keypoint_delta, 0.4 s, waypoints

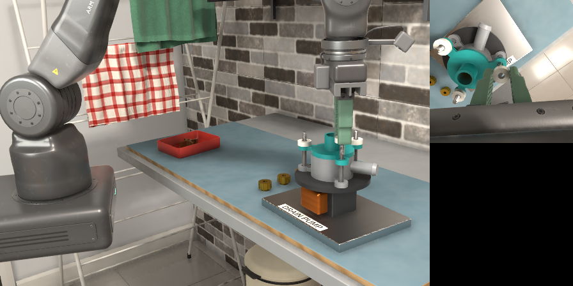R 194 225 748, 0 100 0, -8 0 -100, 23. Camera 408, -2 29 96, 100 6 0

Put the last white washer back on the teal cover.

R500501502499499477502499522
